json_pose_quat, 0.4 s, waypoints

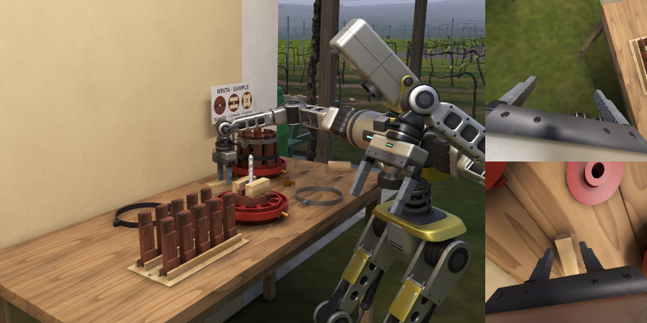R 350 -588 46, 0 0 -100, -14 99 0, 50. L 428 379 285, 44 0 -90, 0 -100 0, 110. Base. Camera 1029 1069 598, -40 -88 -26, -91 42 -1
{"right": {"position": [0.350, -0.588, 0.046], "rotation": [0.000, 0.071, -0.997, 0.002], "gripper": 0.050}, "left": {"position": [0.428, 0.379, 0.285], "rotation": [0.001, 0.974, 0.001, 0.227], "gripper": 0.110}, "base": [0.000, 0.000, 0.000]}

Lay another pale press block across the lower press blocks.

{"right": {"position": [0.350, -0.588, 0.036], "rotation": [-0.001, 0.076, -0.997, 0.002], "gripper": 0.014}}
